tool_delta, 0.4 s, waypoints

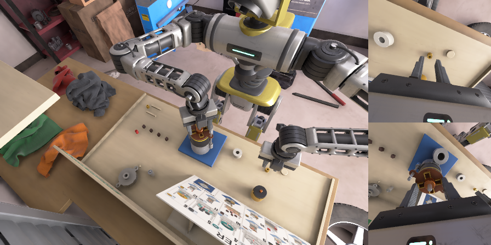R -8 574 345, 0 100 0, 97 0 25, 60. L 240 681 235, 0 100 0, 90 0 -43, 28. Base. Camera 1586, -9 83 54, 99 11 0

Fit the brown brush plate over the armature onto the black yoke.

R500500503500500500510 B500500500
